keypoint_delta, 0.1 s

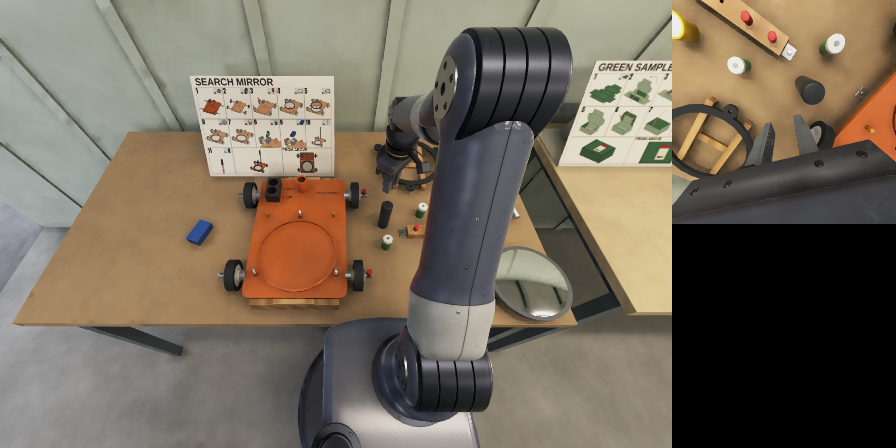R 152 596 517, 0 100 0, -65 0 -76, 29. Base. Head 0 57. Camera 716, 0 84 54, 100 0 0

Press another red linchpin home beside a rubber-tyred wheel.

R538501482509499490490499512 B500500500
